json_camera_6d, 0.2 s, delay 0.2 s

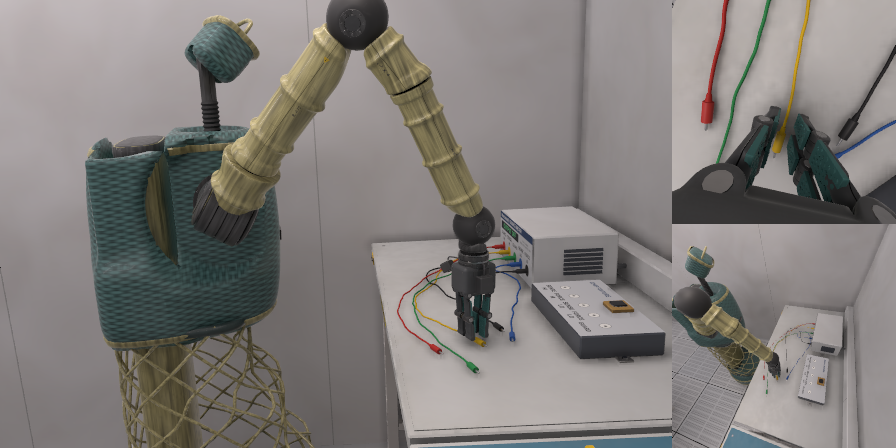R 299 226 1379, 4 97 24, 92 -13 37, 22. Base. Camera 1441, -5 -97 -24
{"arm": {"position": [0.299, 0.226, 1.379], "rotation": [-0.395, -0.201, 0.896, 0.918, -0.133, 0.375], "gripper": 0.022}, "base": [0.000, 0.000, 0.000]}

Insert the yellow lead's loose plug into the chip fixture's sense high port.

{"arm": {"position": [0.300, 0.234, 1.380], "rotation": [-0.397, -0.200, 0.896, 0.917, -0.135, 0.376], "gripper": 0.022}, "base": [0.000, 0.000, 0.000]}
